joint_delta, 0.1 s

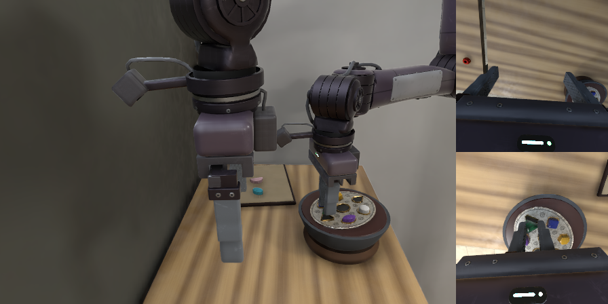R joints -10 1 -28 106 -29 -98 49, 333 -28 110, 0 0 -100, 14 -99 0, 19. L joints 100 40 -114 99 -72 5 148, 486 195 259, 0 0 -100, 0 -100 0, 110. Torso joints 945. Base. Camera 458 473 461, 10 -90 -42, -99 -8 -7

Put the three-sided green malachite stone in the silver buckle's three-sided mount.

R502503498494501506502481 B500500500
